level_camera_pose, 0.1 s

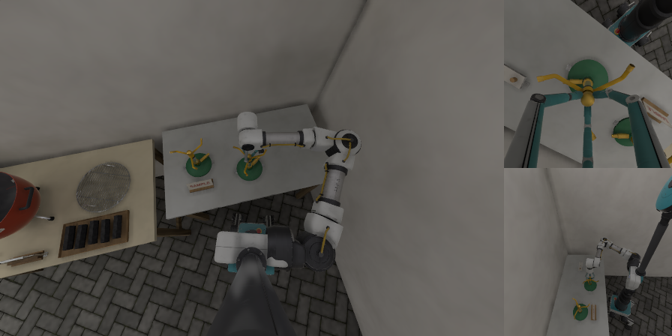R -19 838 392, 0 100 0, -96 0 -29, 22, tips 0 -18 198, 15 9 199, -15 8 199. Base. Camera 1031, 0 93 36, 100 0 0
R495710348500600500404500471022t500500500i500500500m500500500 B500500500

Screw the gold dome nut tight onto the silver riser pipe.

R495710348500600500404500528007t500508498i487495496m512491495
